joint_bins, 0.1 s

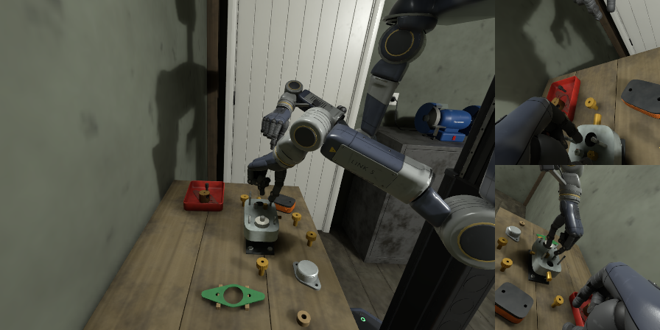R joints 40 12 0 100 59 -110 -77, 396 -257 172, 16 27 -95, 48 82 31, 10, tips 15 29 125, 15 65 125, 6 43 74, -10 40 66, -21 39 59. L joints 0 16 -29 94 24 -73 -26, 443 -30 115, 3 -1 -100, -55 84 -2, 10, tips 15 -29 124, 15 -65 126, 6 -43 73, -10 -40 66, -21 -39 59. Torso joints 730. Base. Camera 534 518 430, -6 -92 -39, -100 4 6

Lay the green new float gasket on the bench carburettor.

128 128 128 128 128 128 128 27 128 128 128 128 128 128 128 128 128 128 128 128 128 128 128 128 129 128 128 128 127 128 28 128 128 128 128 128 128 128 128 128 128 128 128 128 128 128 128 128 128 128
